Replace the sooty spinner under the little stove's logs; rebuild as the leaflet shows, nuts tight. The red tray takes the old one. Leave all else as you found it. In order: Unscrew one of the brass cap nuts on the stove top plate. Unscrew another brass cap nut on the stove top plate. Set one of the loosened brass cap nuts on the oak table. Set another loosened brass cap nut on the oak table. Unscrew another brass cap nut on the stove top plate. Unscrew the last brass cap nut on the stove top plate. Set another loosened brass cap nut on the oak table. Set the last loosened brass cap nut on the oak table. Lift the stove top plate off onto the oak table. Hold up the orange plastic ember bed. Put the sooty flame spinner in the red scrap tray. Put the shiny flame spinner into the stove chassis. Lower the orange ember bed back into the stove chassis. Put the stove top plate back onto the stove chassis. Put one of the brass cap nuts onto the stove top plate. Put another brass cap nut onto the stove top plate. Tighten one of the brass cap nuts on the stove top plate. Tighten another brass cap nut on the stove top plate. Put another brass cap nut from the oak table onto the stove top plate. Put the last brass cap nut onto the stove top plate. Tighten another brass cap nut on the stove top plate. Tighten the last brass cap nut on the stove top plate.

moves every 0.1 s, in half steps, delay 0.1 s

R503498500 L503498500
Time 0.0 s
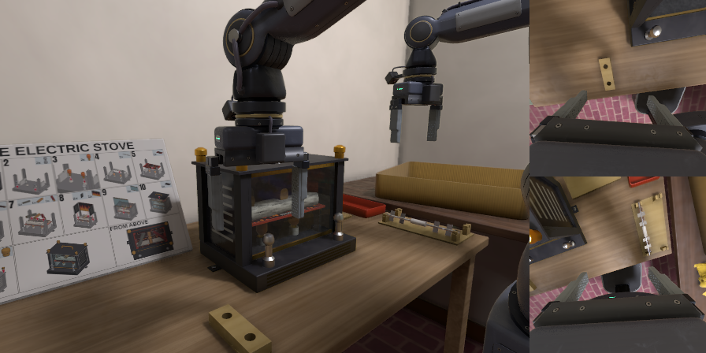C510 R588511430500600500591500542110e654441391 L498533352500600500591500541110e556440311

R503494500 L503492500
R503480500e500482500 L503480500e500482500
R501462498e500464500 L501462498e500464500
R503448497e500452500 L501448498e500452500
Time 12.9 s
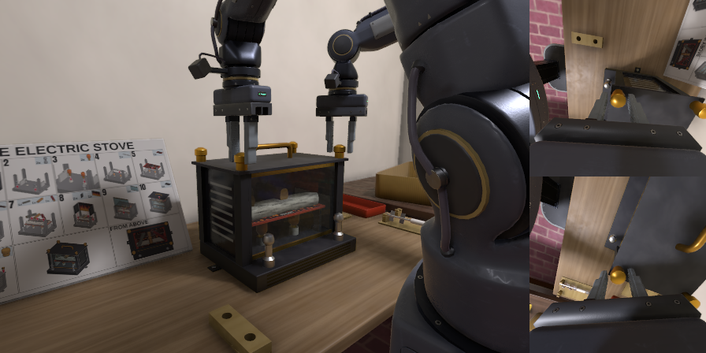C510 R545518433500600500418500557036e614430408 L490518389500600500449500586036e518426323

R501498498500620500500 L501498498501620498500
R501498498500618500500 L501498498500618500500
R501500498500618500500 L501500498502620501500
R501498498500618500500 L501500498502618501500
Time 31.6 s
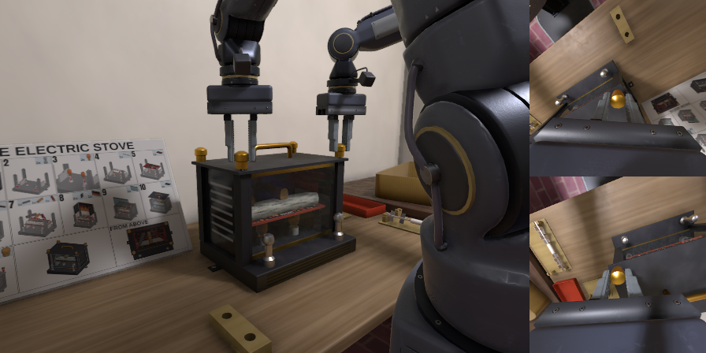C510 R545517433500600500413500451036e616432413 L489517389500600500400499492027e523425326

R501498498500506500500 L501498498500506500500
R500498497500546500500 L500500497500546500500
R500498497500588500500 L500500497500588500500
R501498498502612501500 L503500497500612500500
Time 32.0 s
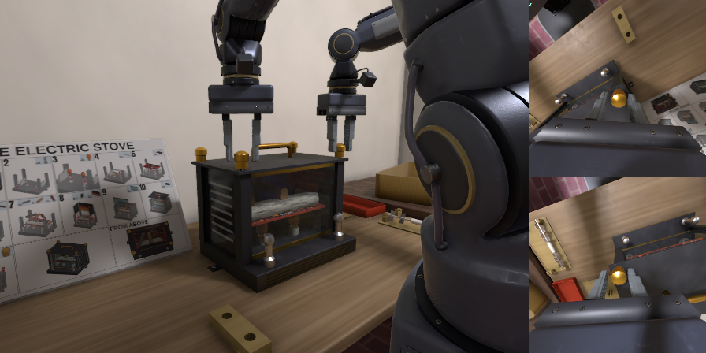C510 R545517433500600500405500469036e616432412 L490517389500600500401500511036e521425325

R501498498500618500500 L501498498500618500500
R503498497500618500500 L501498498500618500500
R501500498500618500500 L501498498501618498500
R501500498500618500500 L501498498500618500500
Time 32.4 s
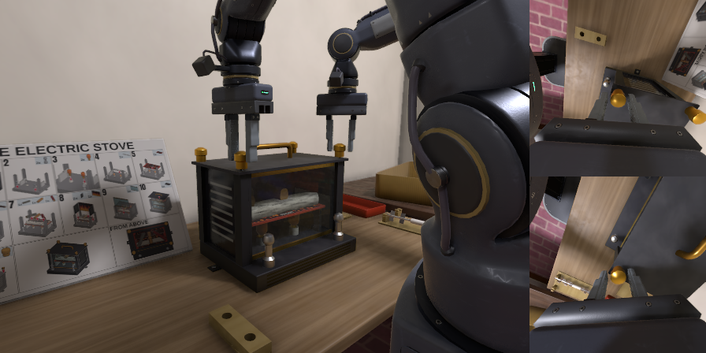C510 R545517432500600500413500550036e614430408 L490517389500600500442500581036e517426323

R501498498500616500500 L501498498500616500500
R503498500500618500500 L501500498500620500500
R501498498500618500500 L501500498500618500500
R501498498500616500500 L501498498500616500500
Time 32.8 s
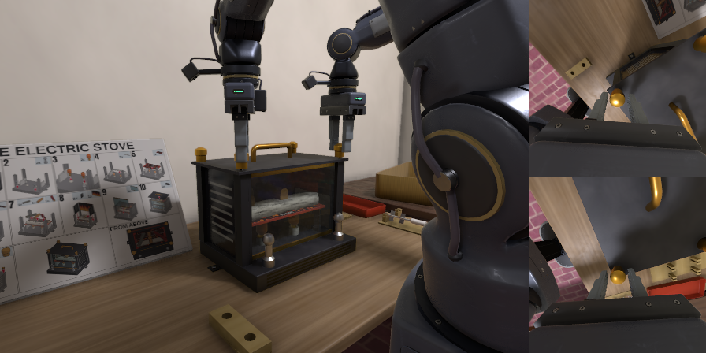C510 R545517433500600500468500595036e613428405 L490517389500600500511500599036e514427321

R501498498500618500500 L501498498500618500500
R501500498500618500500 L501498498500618500500
R501500498500616500500e482494475 L501500498500616500500
R501498498500618500500 L501498498501616498500
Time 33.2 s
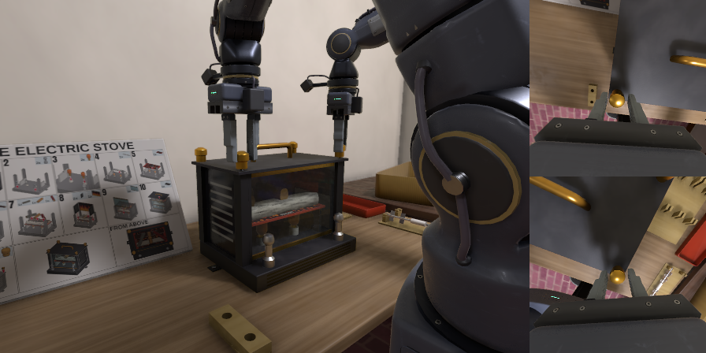C510 R545517433500600500549500587036e610427402 L490517389500600499581500559036e511428320

R501498498500620500500 L501498498501620498500
R501498498500618500500 L501498498502618501500
R501498498500616500500 L503500500502616501500
R501498498500618500500 L503500500500620500500
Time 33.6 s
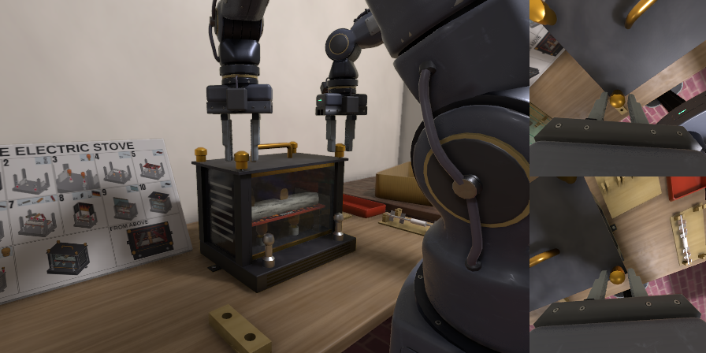C510 R545517432501600500597500523036e607426397 L490517389500600500598500480036e508430318

R501500498500618500500 L501500498500618500500
R503500500500616500500 L501498498500616500500
R503498500502620501500 L503498497500620500500
R501498498502620501500 L503498500502620501500
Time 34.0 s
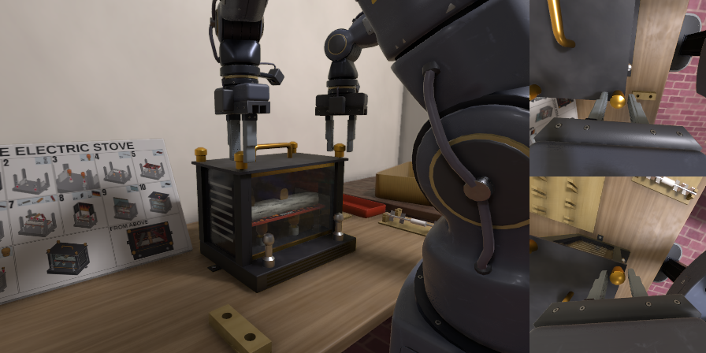C510 R545517432501600500583499444036e603425392 L490517389500600500552500414036e505431317

R501500498500618500500 L501500498502618501500
R501500498500620500500 L501500498500620500500
R503498500500610500464 L501498498500610500464
R501498498500574500500 L503498500500574500500
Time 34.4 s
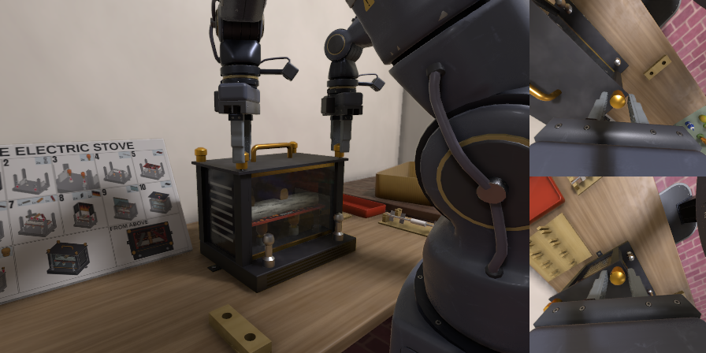C510 R545517432500600500513500401036e599425386 L490517389500600500471500404036e501433316

R503498500500534500500 L503498500500534500500
hold
R503500500
hold
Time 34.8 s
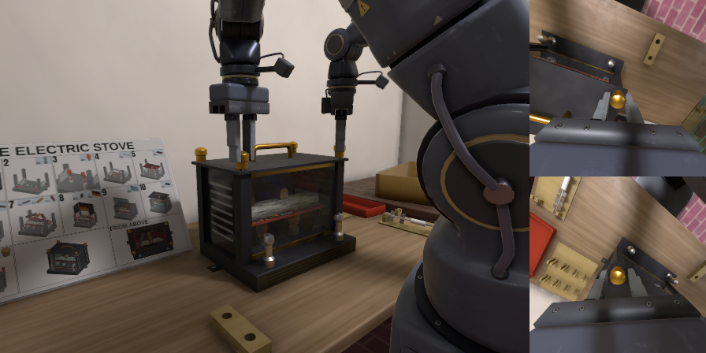C510 R545517432500600500479500402036e597425384 L489517389500600500440500420026e500434315

L503498500
hold
hold
hold
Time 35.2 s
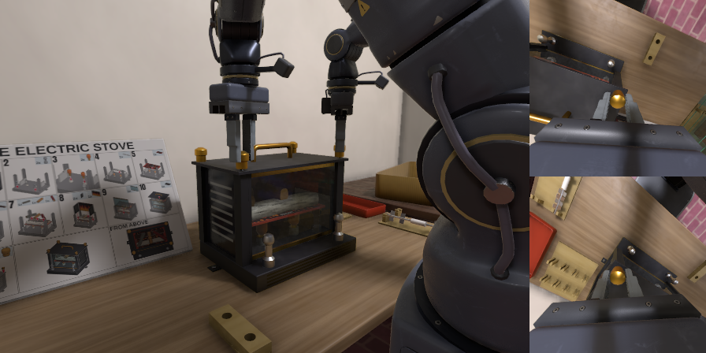C510 R545517433500600500479500402026e597425384 L489517389500600500440500420026e500434315

R503498500500454500500 L503498500500454500500
R503498500500406500500 L503498500500408500500
R503498500499382502500 L503498500500382500500
R503498500499382502500 L503498500500380500500
